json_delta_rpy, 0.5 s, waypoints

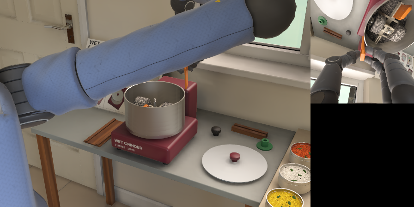R 364 -833 317, 26 -21 -94, 56 83 -3, 7, tips 0 -14 176, 15 16 178, -15 15 178. Base. Camera -814 -158 867, 81 -38 -46, -43 -90 -2

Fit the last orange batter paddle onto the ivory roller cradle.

{"arm": {"position": {"x": 84.9, "y": 48.2, "z": -24.2}, "rotation": {"roll": 1.0, "pitch": -0.7, "yaw": -19.1}, "grip": 0.00, "thumb": {"thumb_x": 0.0, "thumb_y": 15.1, "thumb_z": -6.1}, "index": {"index_x": 0.0, "index_y": -11.0, "index_z": -4.5}, "middle": {"middle_x": 0.0, "middle_y": -14.9, "middle_z": -6.0}}}
